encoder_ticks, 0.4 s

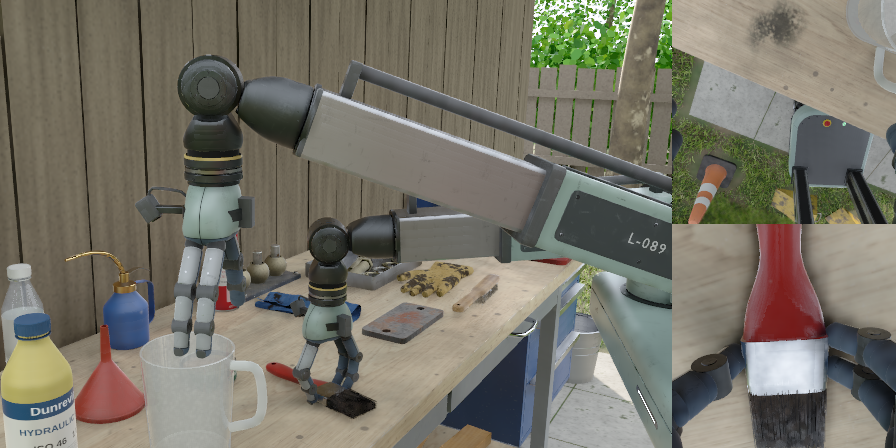R joints -15 86 136 0 -87 140, 585 -28 16, 0 0 -100, -57 -82 0, 47, tips 0 -31 145, 12 33 146, -12 33 146. L joints 14 109 227 0 -109 76, 645 316 260, 0 0 -100, 0 -100 0, 126, tips 0 75 145, 12 -74 147, -12 -74 147. Torso joints 687. Camera 395 1030 540, 16 -96 -23, -99 -17 2
1880,3030,136,2048,1062,3639,47,0,-31,145,12,33,146,-12,33,146,2205,3286,227,2048,810,2915,126,0,75,145,12,-74,147,-12,-74,147,687

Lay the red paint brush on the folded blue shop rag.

1883,3046,135,2048,1047,3636,32,0,-15,141,12,19,143,-12,20,144,2205,3286,227,2048,810,2915,126,0,75,145,12,-74,147,-12,-74,147,687
